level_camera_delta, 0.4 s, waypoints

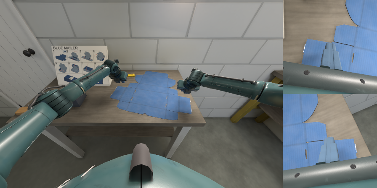R 277 432 506, 12 81 58, 98 -1 -19, 0. L -134 432 603, 15 84 52, 97 -2 -25, 0. Base. Head 0 43. Camera 1350, 0 68 73, 100 0 0

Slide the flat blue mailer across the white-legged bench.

R497502495495507502501 L500500500500500500501 B500500500 E500500
